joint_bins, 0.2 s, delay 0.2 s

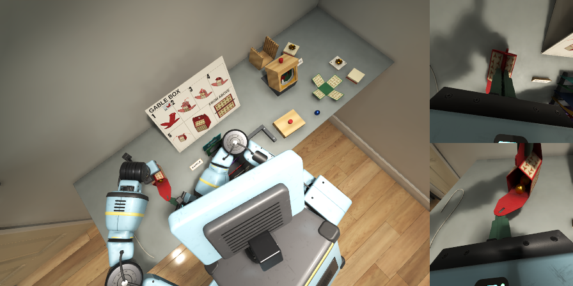R joints 133 -1 -105 112 35 -82 108, 495 127 881, 80 29 -53, 33 -95 -2, 0. L joints 149 17 -112 74 112 -78 35, 625 93 942, 14 -4 -99, -29 -96 0, 3. Torso joints 303. Base. Camera 290 -23 1807, 23 -19 -95, -76 -65 -6

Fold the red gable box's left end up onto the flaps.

132 135 130 120 134 140 117 0 129 128 128 128 128 128 128 0 127 128 128 128
